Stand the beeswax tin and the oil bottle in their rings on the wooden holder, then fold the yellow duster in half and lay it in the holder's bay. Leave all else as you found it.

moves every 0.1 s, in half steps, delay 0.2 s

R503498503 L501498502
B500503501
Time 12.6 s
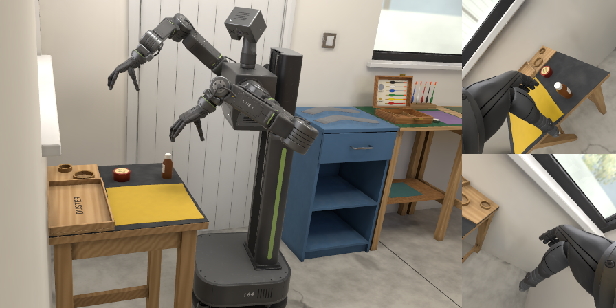C520 R409608688500600500402500479081t513490603i518589604m503590605r489590602l476588586e451555767 L476629616500600500598500521080t513510603i518411604m503410605r489410602l476412586e566615602

B501509502
B502519505
R502500496 B503529507
B503538509
B504546511
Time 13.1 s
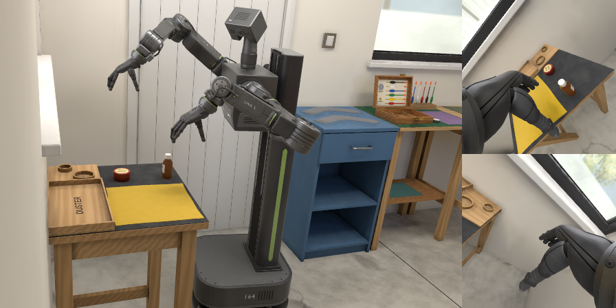C520 R410608682500600500402500478081t513490603i518589604m503590605r489590602l476588586e451555762 L478628611500600500598500522080t513510603i518411604m503410605r489410602l476412586e567615599

B504552513
B505557515
B505560515
B505563516
B505564516
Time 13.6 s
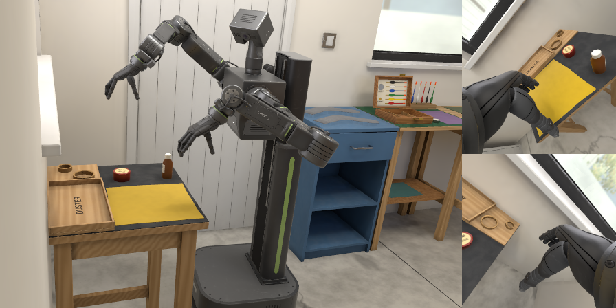C520 R416608649500600500403500474081t513490603i518589604m503590605r489590602l476588586e453555734 L487629581500600500597500526080t513510603i518411604m503410605r489410602l476412586e576615576

B505563516
B505560515
B504556514
B504551512
B504544511
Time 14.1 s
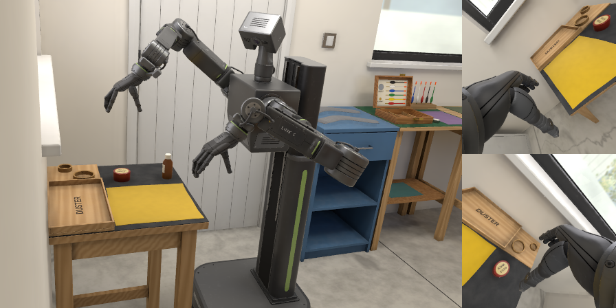C520 R425608609500600500405500468081t513490603i518589604m503590605r489590602l476588586e457555696 L500629546500600500595500532080t513510603i518411604m503410605r489410602l476412586e589615545

B503537509
L500498506 B502528507
B502518505
B501508502
hold
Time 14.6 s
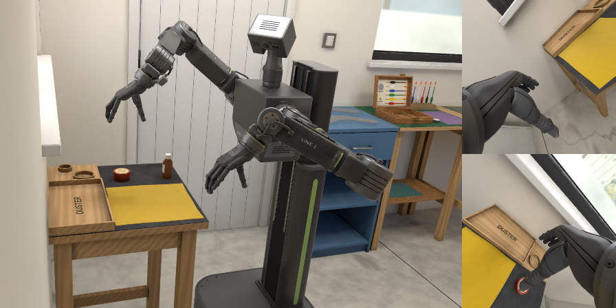C520 R432608586500600500406500465081t513490603i518589604m503590605r489590602l476588586e461555672 L509629524500600500594500535080t513510603i518411604m503410605r489410602l476412586e599614525

hold
hold
hold
R500512506t500501501i500499501m500498500r500498500l500499501
R496528520t500505501i500495501m500495500r500495500l500497502
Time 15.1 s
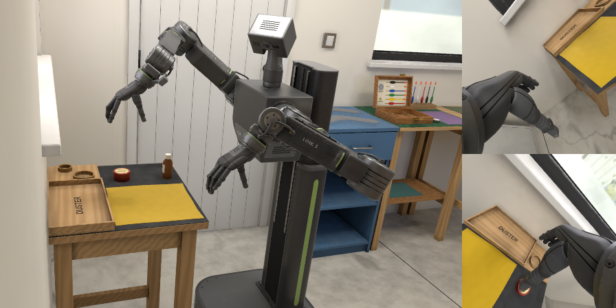C520 R432608585500600500406500465081t513490603i518589604m503590605r489590602l476588586e462555669 L509629524500600500594500535080t513510603i518411604m503410605r489410602l476412586e600615524

R489554536t500504501m500495500r500495500
R485574547t500505501i500497500m500495500r500495500l500497502
R483594557i500500499l500497501
R481606561i500502499
R481612567i500503498
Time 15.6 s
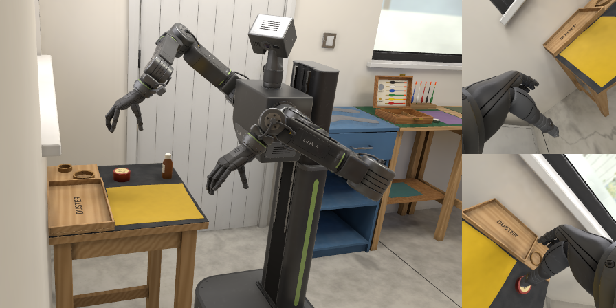C520 R430618591500600500406500465074t513495605i517580607m503584605r490583602l476584588e459558673 L509629524500600500594500535080t513510603i518411604m503410605r489410602l476412586e600615524

R481614567500502500500e472538532
R481606564i500504498
R483596557t500505501i500506499m500498500
R488574544t500500499m500499500
R491554532t500499500i500502499e483536517
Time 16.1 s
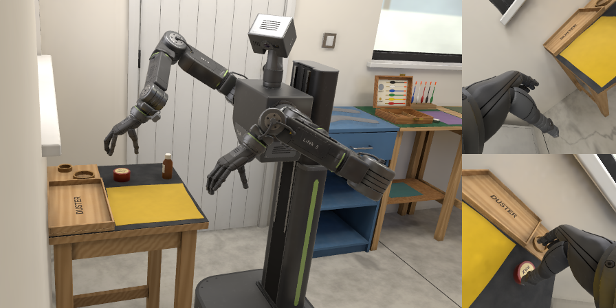C520 R426642604500600500406500466072t513497605i517579607m503583605r490583602l476582588e453566681 L509629524500600500594500535080t513510603i518411604m503410605r489410602l476412586e600614524

R494528518t500498500e489526512
R498512510t500499500m500501500l501499501
hold
hold
Rl500501500
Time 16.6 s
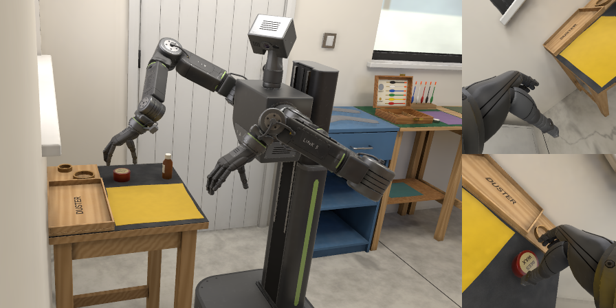C520 R424652609500600500406500466073t513497605i517583606m503582605r490583602l477582589e450572685 L509629524500600500594500535080t513510603i518411604m503410605r489410602l476412586e600615524

hold
R503498503
hold
R501496504
hold
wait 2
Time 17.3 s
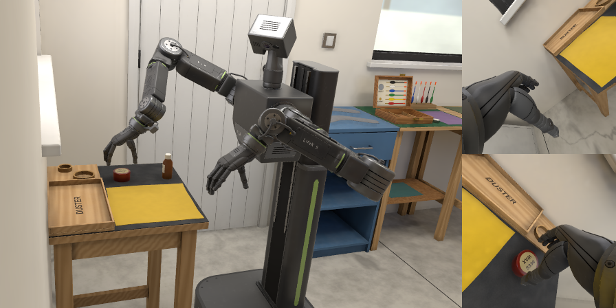C520 R424651609500600500406500466073t513497605i517583606m503582605r490583602l477582589e450572685 L509629524500600500594500535080t513510603i518411604m503410605r489410602l476412586e600615524

R501510502
R501522502
R503538503500498500500
R503548503t500502500i500499500m500497500r500497500l500497501e485538495
R500546503t500504500i500497500m500495500r500495500l500495502e485540495
R500536503498500501500t500504500m500495500l500495502
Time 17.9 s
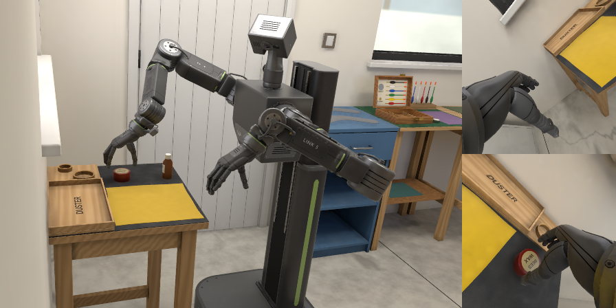C520 R424655609500600500406500465073t513497605i517583606m503582605r490583602l477582589e449574684 L509629524500600500594500535080t513510603i518411604m503410605r489410602l476412586e600615524

R500520503t500504500i500497500m500495500r500495500l499495501
Rt500504500i500497500m500495500r500495500l499495500
Rt500504500m500495500r500495500l500497500
Rt500504500i500497500m500495500r500495500l500500499
Rt500504500m500495500r500495500l499502498
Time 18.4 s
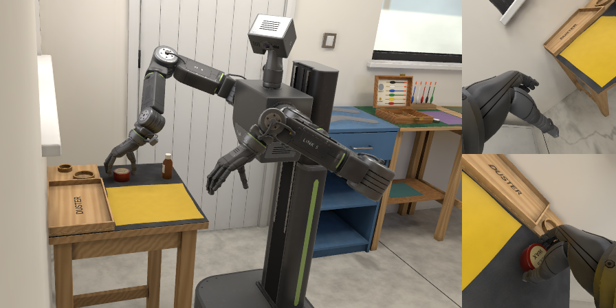C520 R424662609500600500406500465062t513502605i517578606m503575605r490575602l477571593e447580684 L509629524500600500594500535080t513510603i518411604m503410605r489410602l476412586e600615524

Rt500504500i500497500m500495500r500495500
Rt500499500m499500500r500495500
Ri500497500m500501500r500495500l500498499
Rr500495500l500495500
Ri501498500r500495500l500494500
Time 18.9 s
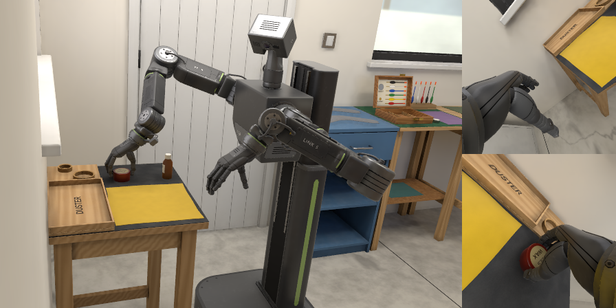C520 R424662609500600500406500465055t513505605i517574606m503571605r490568602l477570592e447580684 L509629524500600500594500535080t513510603i518411604m503410605r489410602l476412586e600615524

Ri501497500r500500499l500494500
Rr500501500l500494500
Ri500497500l500494500
Ri500496500l500495500
Rl500495500
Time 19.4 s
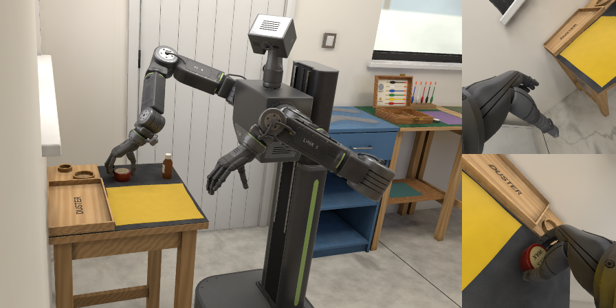C520 R424662609500600500406500465055t513504605i518570606m503571605r490565602l477562591e447580684 L509629524500600500594500535080t513510603i518411604m503410605r489410602l476412586e600615524

Ri500500499l500498500
Rt500510500i499496499m500497500r500499500l500510500
Rt501520499i499491499m500495499r500497500
Rt501526497i499487499m500493499r500496499
Rt501524497
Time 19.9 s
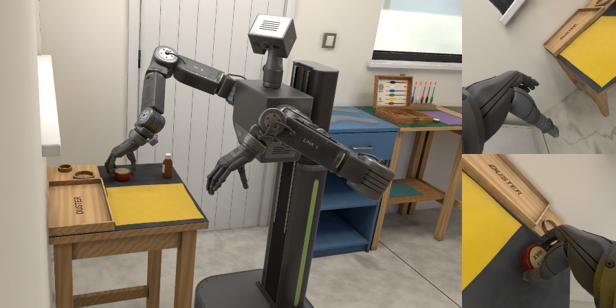C520 R424662609500600500406500465052t513505605i518568605m503571605r490565602l476558592e447580684 L509629524500600500594500535080t513510603i518411604m503410605r489410602l476412586e600615524

Rt501524496i500485498m500492499r500495499l500498500
Rt500524496r501496499
hold
R501496502
R501484502
R497468500
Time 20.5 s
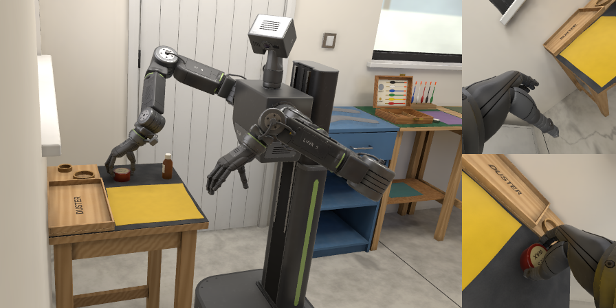C520 R424662609500600500406500465049t514507605i518567606m503569605r489564602l476564592e447580684 L509629524500600500594500535080t513510603i518411604m503410605r489410602l476412586e600615524

R476448494
R450438488
R415450478
R391474472
R385494470500502500500
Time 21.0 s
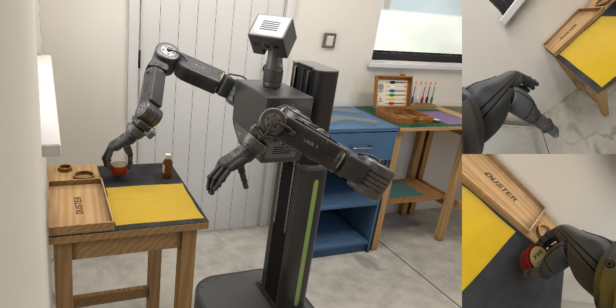C520 R420655608500600500406500465049t514507605i518567606m503569605r490564602l476564592e448577685 L509629524500600500594500535080t513510603i518411604m503410605r489410602l476412586e600615524

R391504472
R421514481
R451522489
R477518498
hold
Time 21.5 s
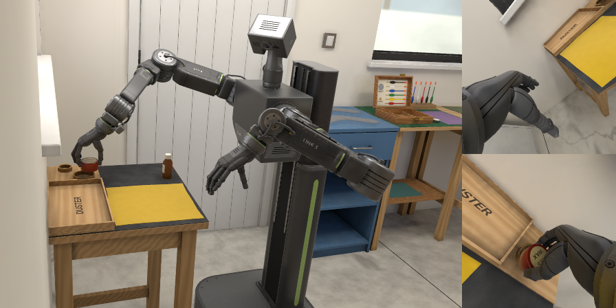C520 R398653602501600500406501466049t514507605i518567606m503569605r490564602l476564592e446583677 L509629524500600500594500535080t513510603i518411604m503410605r489410602l476412586e600615524

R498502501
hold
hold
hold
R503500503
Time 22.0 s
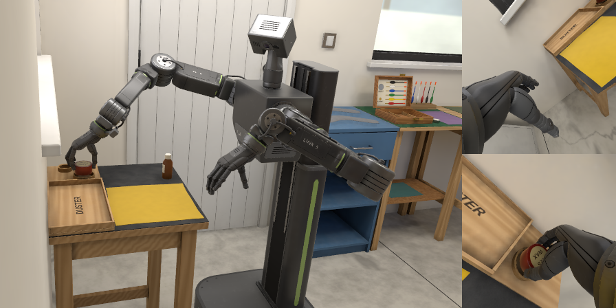C520 R394655601500600500406500466049t514507605i518567606m503569605r490564602l476564592e446585675 L509629524500600500594500535080t513510603i518411604m503410605r489410602l476412586e600615524

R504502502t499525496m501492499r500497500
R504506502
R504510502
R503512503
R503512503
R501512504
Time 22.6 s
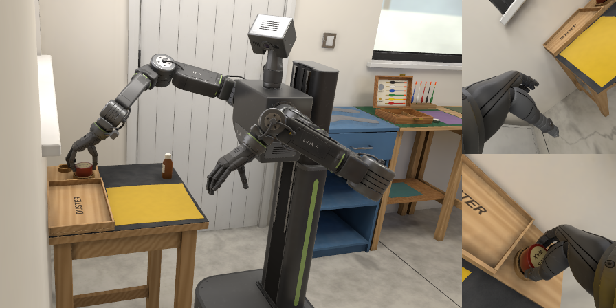C520 R395657601500600500406500466049t512507605i518567606m503570606r489565602l476564592e446586675 L509629524500600500594500535080t513510603i518411604m503410605r489410602l476412586e600615524

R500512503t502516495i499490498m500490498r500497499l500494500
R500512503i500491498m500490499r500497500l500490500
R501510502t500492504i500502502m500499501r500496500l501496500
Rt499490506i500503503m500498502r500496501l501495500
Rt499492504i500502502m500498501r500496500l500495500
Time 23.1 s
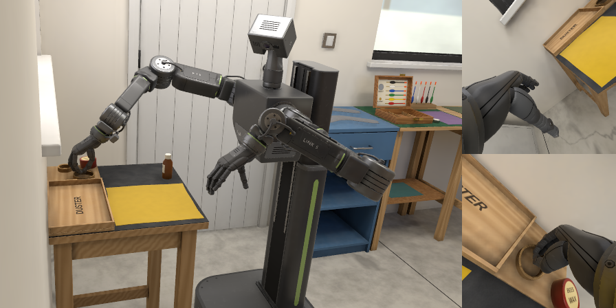C520 R395660601500600500406500466001t514537599i517547602m504554604r489560602l476557592e445588674 L509629524500600500594500535080t513510603i518411604m503410605r489410602l476412586e600615524

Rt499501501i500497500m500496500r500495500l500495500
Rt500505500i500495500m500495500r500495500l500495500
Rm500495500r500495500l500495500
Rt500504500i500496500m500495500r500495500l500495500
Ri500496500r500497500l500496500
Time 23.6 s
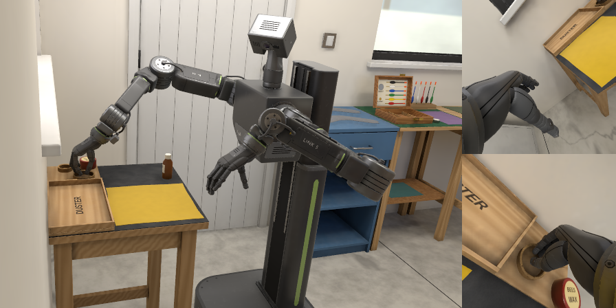C520 R395660601500600500406500466006t513531604i517548605m504551605r489552602l477551592e445588674 L509629524500600500594500535080t513510603i518411604m503410605r489410602l476412586e600615524

R501494502t500492500i500508500m500506500r500505500l500508500
R501488502t500486500i500515500m500513500r500509500l500512500
R501480502t500481500i500519500m500513500r500512500l500516500
R501470504t500481500i500519500m500515500r500514500l499517500
R501458507t500481500i500518500m500517500r500518500l499519499
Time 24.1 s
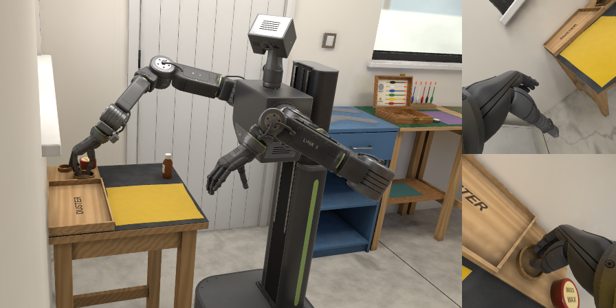C520 R395659601500600500406500466020t513524605i517555605m504556605r489556602l476556592e445588674 L509629524500600500594500535080t513510603i518411604m503410605r489410602l476412586e600615524

R501448510t500482500i500518500m500519500r500516501l500518497
R498450523m500514500r500515500l501511497
R497458542l501505498
R493476562l501502499
R492492573
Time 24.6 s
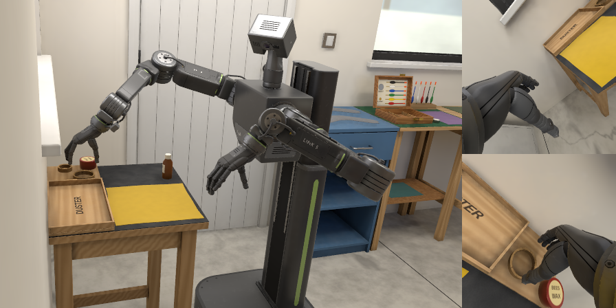C520 R395650603500600500406500466071t513498605i517581606m504581605r489580603l476581589e446583677 L509629524500600500594500535080t513510603i518411604m503410605r489410602l476412586e600615524

R493502575
R493506569
R494506561
R495506552
R496504541
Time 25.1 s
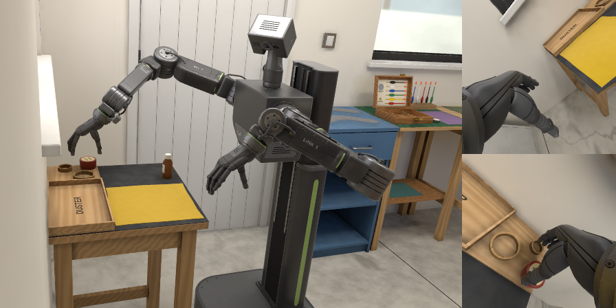C520 R393649618500600500406500466073t513497605i517582606m504582605r489583602l477582589e446581690 L509629524500600500594500535080t513510603i518411604m503410605r489410602l476412586e600615524

R498502528
R500500518
R501500510
hold
hold
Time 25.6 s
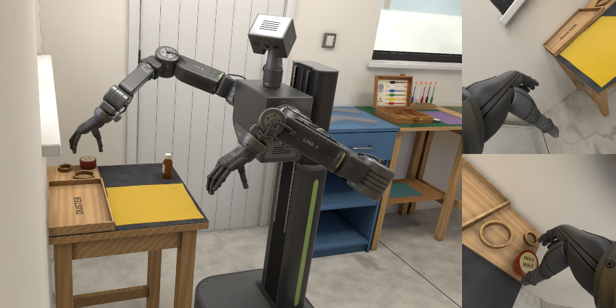C520 R392650625500600500406500466073t513497605i517582606m504582605r489583602l477582589e447582697 L509629524500600500594500535080t513510603i518411604m503410605r489410602l476412586e600615524

R501500502
R500508500
R500520500
R498536501e492532499
R500546503t500502500i500499500m500497500r500498500l500498501
R500546503t500504500i500496500m500495500r500496500l500496502
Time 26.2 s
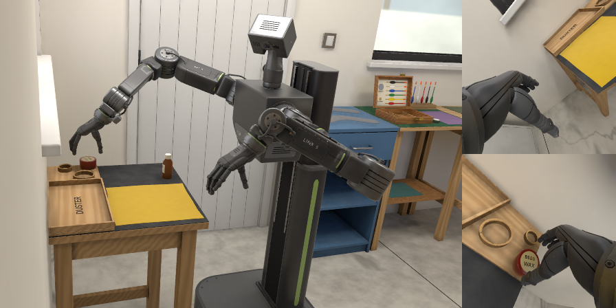C520 R392652625500600500406500466073t513497605i517582606m504582605r489583602l477582589e447582697 L509629524500600500594500535080t513510603i518411604m503410605r489410602l476412586e600615524

R501536502r500496500
R503520500500498500500t500504500i500497500m500495500r500496500l500496502
R501508502t500503500i500497500m500495500r500496500l500496501
Rt500503500i500497500m500495500r500496500l500496501
Rt500503500i500497500m500495500r500496500l500494501
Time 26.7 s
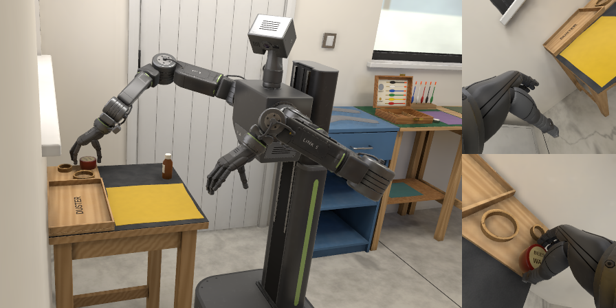C520 R391660625500600500406500465063t513501605i517578606m504576605r489578602l477577591e445588696 L509629524500600500594500535080t513510603i518411604m503410605r489410602l476412586e600615524

Rt500503500i500497500m500495500r500496500l500494500
Rt500503500i500497500m500495500r500495500l500495500
Rt500503500i500497500m500495500r500495500l500496500
R503498503t500499500i500497500m499500500r500495500l500495500
Ri500497500r500495500l500495500
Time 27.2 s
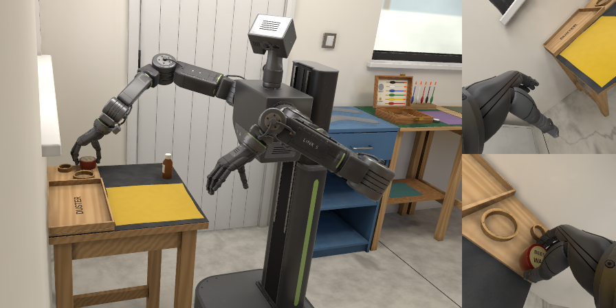C520 R391660625500600500406500465054t513504605i517573606m504569606r489571602l477569592e445589696 L509629524500600500594500535080t513510603i518411604m503410605r489410602l476412586e600615524

Ri500496500r500495500l500496500
Ri500496500r500495500l500495500
Rt500499500i500496500r500495500l500495500
Ri500495500r500494500l500495500
Rt500505500i500499499m501498499r500501500l500505500
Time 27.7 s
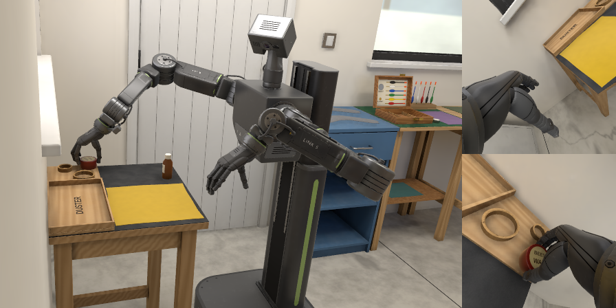C520 R391660625500600500406500465053t513503605i517568606m503570606r489563602l477561592e445588697 L509629524500600500594500535080t513510603i518411604m503410605r489410602l476412586e600615524

Rt500515500i500497499m501496499r500503500
Rt500523499i500493499m500495499
Ri500490499r500498499
R501496502t501519498i500488498m500493499r500495499l500499500
R501488502
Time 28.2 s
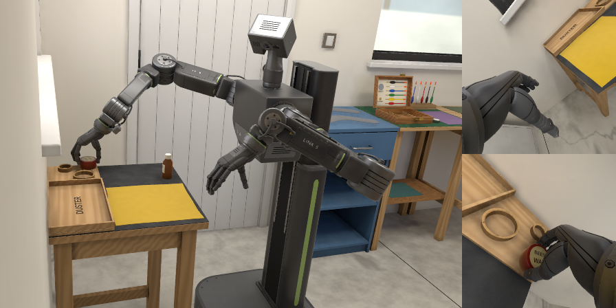C520 R391660625500600500406500465050t513506605i517568605m503569605r489565603l477565592e445588697 L509629524500600500594500535080t513510603i518411604m503410605r489410602l476412586e600615524

R502474496
R503458482
R506450461
R509458431
R514476409
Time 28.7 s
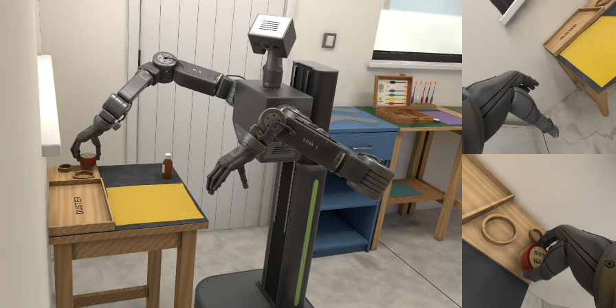C520 R392655623500600500406500465049t514505605i518566605m503568605r489562602l477564592e446587696 L509629524500600500594500535080t513510603i518411604m503410605r489410602l476412586e600615524

R514494403
R513506414498502501500t499520498
R509514440
R507518465
R502514487
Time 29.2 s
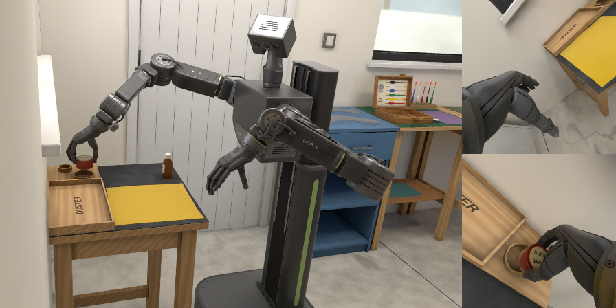C520 R394652604500600500406500466049t513505605i518566605m503568605r489562602l477564592e445586681 L509629524500600500594500535080t513510603i518411604m503410605r489410602l476412586e600615524

hold
hold
R503500503
hold
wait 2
R501500504
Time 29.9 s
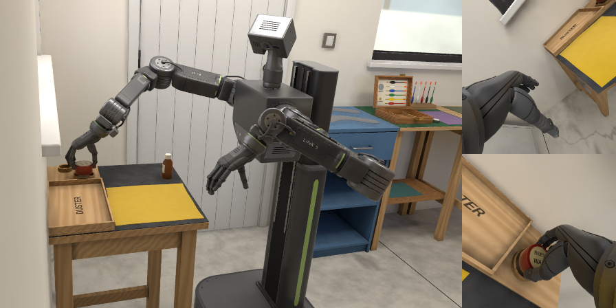C520 R394655601500600500406500466049t513505605i518566605m503568605r489562602l477564592e445588677 L509629524500600500594500535080t513510603i518411604m503410605r489410602l476412586e600615524

R501502504
R501506504
R503510503
R503512503
R501512502
R501512502
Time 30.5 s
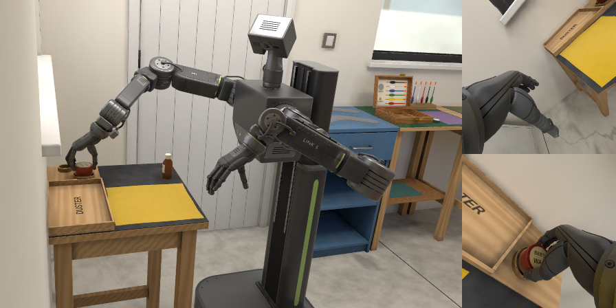C520 R394656602500600500406500466049t513505605i518566605m503568605r489562602l477564592e445589677 L509629524500600500594500535080t513510603i518411604m503410605r489410602l476412586e600615524

R501510502
R503510503
R503510503
R501508502
hold
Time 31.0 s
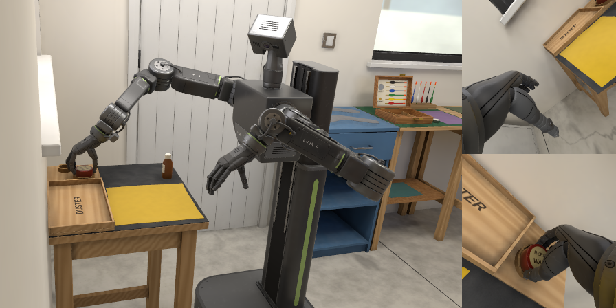C520 R395659601500600500406500466049t513505605i518566605m503568605r489562602l477564592e444590676 L509629524500600500594500535080t513510603i518411604m503410605r489410602l476412586e600615524

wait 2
Rt499515499i499492499m500495499r501498500
Rt500505500i500498500m500498500r500499500
Rt500499500i500501500m500501500r500501500l500501500
Rt500499500i500502500m500502500r500501500l500502500
Rt500499500i500502500m500503500r500502500l500503500
Rt500498500i500503500m500503500r500503500l500503500
Rt500495500i500508500m500509500r500507500l500507500
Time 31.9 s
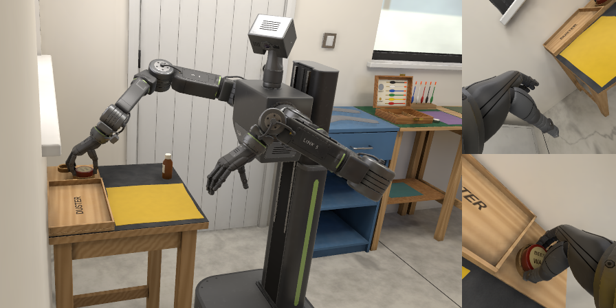C520 R395660601499600500406499466052t513503605i518567605m503568605r489563602l476565592e444591676 L509629524500600500594500535080t513510603i518411604m503410605r489410602l476412586e600615524

Rt500495500i500511500m500510501r500512500l501509499
Rt500498500i500507500m500511501r500512500l501509499
Rt500501500m500503500
R503496503t500501500i500502500m500502500r501505500l500504499
R501484504l500504499
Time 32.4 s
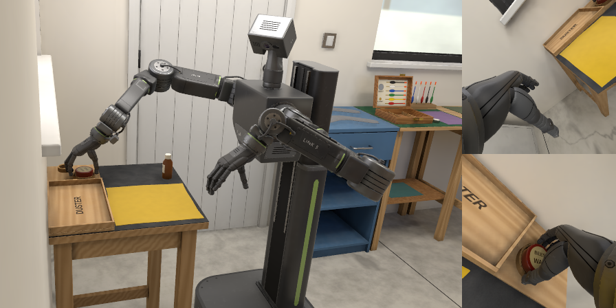C520 R395660601500600500406500466068t513498605i518578605m503579605r489575603l477575591e444591676 L509629524500600500594500535080t513510603i518411604m503410605r489410602l476412586e600615524

R502468506m500501500
R508444509
R522428513e508454522
R552428521e512442535
R583438529t500502500i500496500m500497500r500498500l500497501e515440545
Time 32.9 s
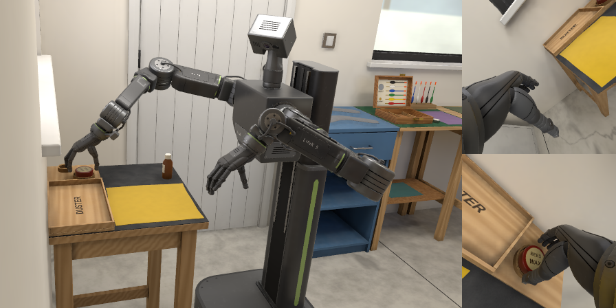C520 R395656602500600500406500466069t513499605i518580605m503581605r490580603l477579590e445589678 L509629524500600500594500535080t513510603i518411604m503410605r489410602l476412586e600615524

R605450533t500505500i500494500m500495500r500496500l500495502
R617460534500500497500i500494500m500495500
R621464536t500504500i500495500m500495500r500496500
R622468535t500502500i500499500m500499500r500495500
R624470536t500506500i500496500m500499500
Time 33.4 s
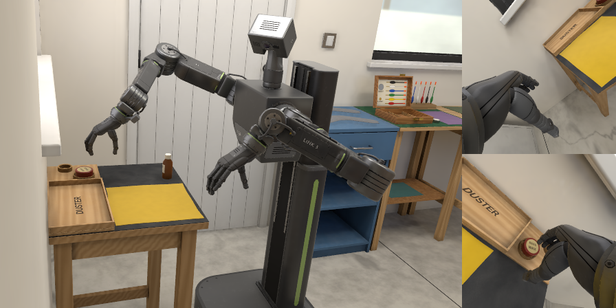C520 R412643607499600499406499466060t513503605i518574605m503576605r490577603l477574592e448576688 L509629524500600500594500535080t513510603i518411604m503410605r489410602l476412586e600615524

R624474536502498499500t500501500i500499500m500498500r500499500e522460526
R624482536t500504500i500497500r500499500e524458516
R622492535t499500500i500501500m500498500e530446501
R615504533t499500500e526452491
R603512530t500499500m500499500e528452481
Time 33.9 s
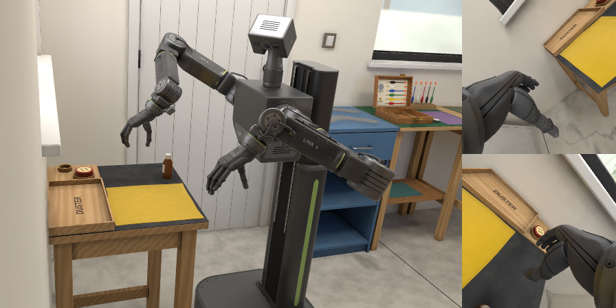C520 R438636615499600499406499465052t513507605i518571605m503573605r490573603l477574592e453568695 L509629524500600500594500535080t513510603i518411604m503410605r489410602l476412586e600615524

R580516526e524460476
R558514519e519470479
R533508511e510484487
Re505494493
hold
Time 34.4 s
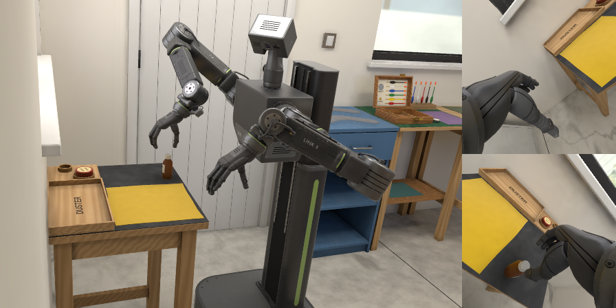C520 R459638620500600500406499465052t512507605i518572605m503572605r490572603l477574592e458558692 L509629524500600500594500535080t513510603i518411604m503410605r489410602l476412586e600615524

hold
R501510504
R501520504
R501538504502500499500
R501552504
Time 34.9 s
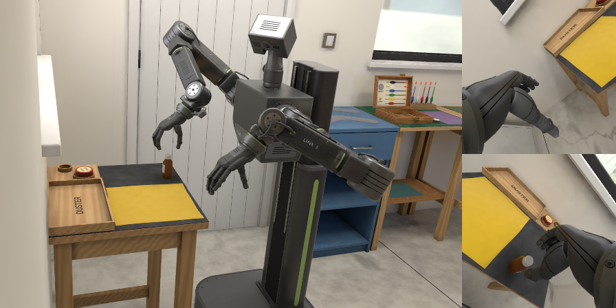C520 R461640621500600500406500465052t512507605i518572605m503572605r490572603l477574592e459557691 L509629524500600500594500535080t513510603i518411604m503410605r489410602l476412586e600615523

R500560503
R501558502t500502500i500497500m500497500r500498500l500499500
R503548503t500504500i500494500m500495500r500496500l500497500
R503534503t500504500m500495500r500495500l499497500
R503518503t500504500i500495500m500495500r500495500l499497500
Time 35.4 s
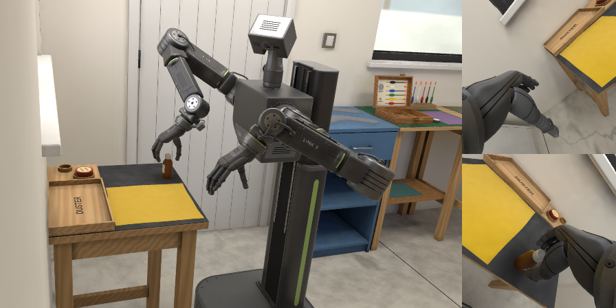C520 R460651621501600501406501465050t512508605i518570605m503570605r490571603l477573592e454564686 L509629524500600500594500535080t513510603i518411604m503410605r489410602l476412586e600615523

R501508502t500504500i500495500m500495500r500495500l500496500
Rt500504500i500495500m500495500r500495500
Rt500504500i500496500m500495500r500495500l500497500
Rt500504500i500496500m500495500r500494500l500497500
Rt500505500i500496500m500495500r500494500l500497500
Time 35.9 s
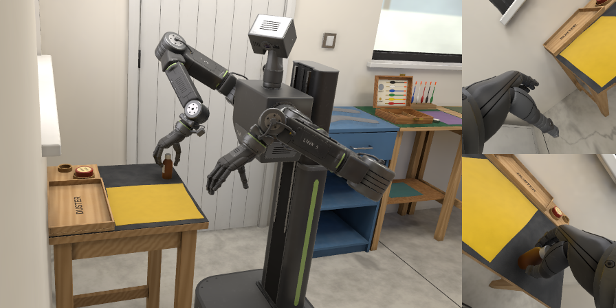C520 R461655621501600501406501465036t513514605i518562605m503562605r490563603l477567592e452567683 L509629524500600500594500535080t513510603i518411604m503410605r489410602l476412586e600615524

Rt500505500i500496500m500495500r500494500l500497500
Rt500504499i500499500m500499499l500494500
Rt501513497i500495499m500497499l500491500
Rt502522494i500490497m500495498
Rt502523493i500488496m500493497
